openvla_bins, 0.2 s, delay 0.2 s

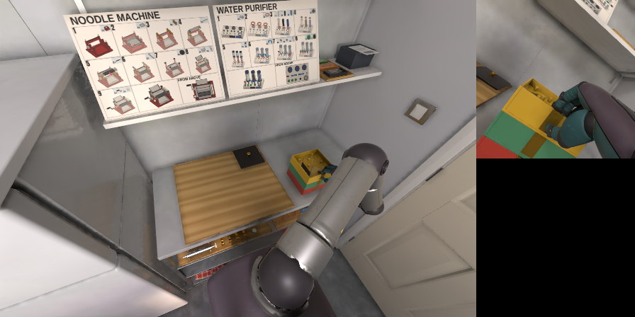R 420 87 916, -28 3 96, -30 -95 -5, 8, tips 16 35 124, 22 59 123, 4 57 123, -12 58 121, -28 93 108. Base. Camera 1698, 0 -67 -74

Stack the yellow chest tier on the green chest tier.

128 129 130 124 128 127 102 127 126 128 128 130 128 128 131 128 128 132 128 128 128 128 128 128 128
